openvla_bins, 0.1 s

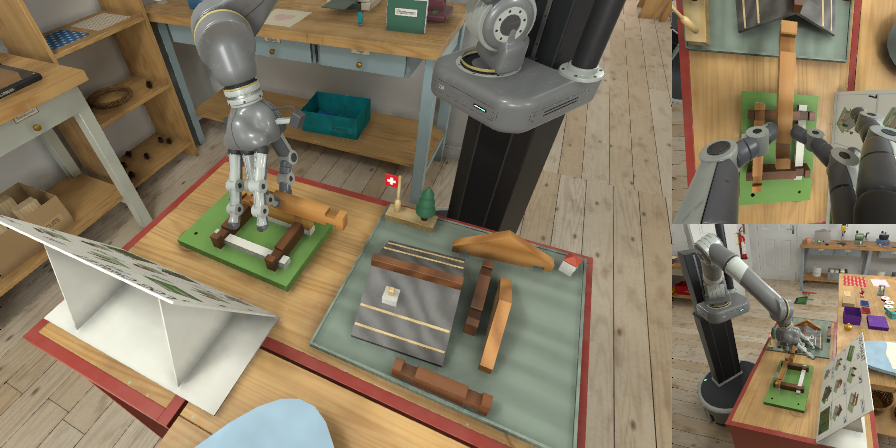R -110 -61 735, 23 83 51, -46 56 -69, 14, tips 0 -19 175, 30 95 176, 0 18 177, -30 103 174. Camera 633, -5 -70 -71

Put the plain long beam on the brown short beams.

111 133 132 128 129 128 0 128 128 128 128 128 128 128 128 128 128 128 128
